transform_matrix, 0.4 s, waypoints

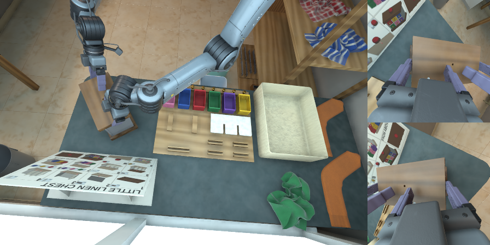R 411 -218 167, 45 8 -89, -37 -89 -27, 85. L 492 -78 167, 18 -43 -89, -56 -78 26, 85. Base. Camera 622 276 796, -36 -14 -92, -51 86 7
right matrix: 0.813 -0.370 0.450 0.411 -0.449 -0.890 0.079 -0.218 0.372 -0.266 -0.889 0.167; gripper: 0.085
left matrix: 0.807 -0.564 0.175 0.492 -0.454 -0.783 -0.426 -0.078 0.377 0.264 -0.888 0.167; gripper: 0.085
base: 0.000 0.000 0.000

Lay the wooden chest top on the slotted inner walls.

right matrix: 0.816 -0.334 0.472 0.410 -0.436 -0.891 0.123 -0.205 0.379 -0.307 -0.873 0.164; gripper: 0.080
left matrix: 0.799 -0.577 0.166 0.481 -0.455 -0.763 -0.459 -0.086 0.392 0.292 -0.873 0.162; gripper: 0.080
base: 0.000 -0.001 0.000
